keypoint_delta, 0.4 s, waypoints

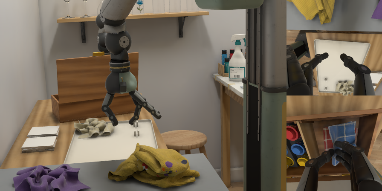R -176 417 2021, 0 100 0, 93 0 36, 0, tips 0 -8 144, 23 10 147, 0 9 146, -23 10 147. L -75 360 1303, 1 100 -1, -100 1 -4, 31, tips 0 25 145, 23 -103 129, 0 -23 146, -23 -102 130. Base. Camera 511, -1 22 98, 100 5 0

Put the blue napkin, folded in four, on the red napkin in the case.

R486522494499500500499500500t500502500i500500500m500495498r500500500 L500500500505500500496500500t500500500i500500500m500500501r500498498 B500500500
